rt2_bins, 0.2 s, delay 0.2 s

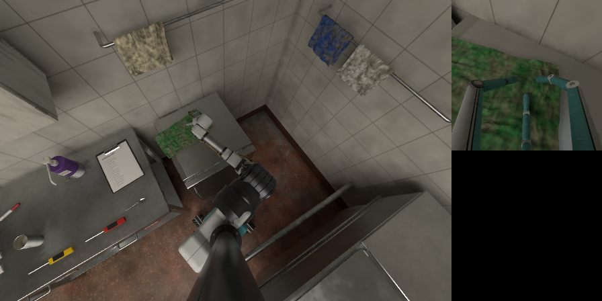R 657 -356 25, 61 -6 -79, -29 -95 -15, 44, tips 0 -30 199, 26 15 200, -22 12 199. Base. Camera 12 -45 1174, 25 -25 -93, -71 -70 0

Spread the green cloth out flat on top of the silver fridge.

0 118 104 128 128 128 128 177 128 128 128 128 128 128 126 129 128 128 128 128
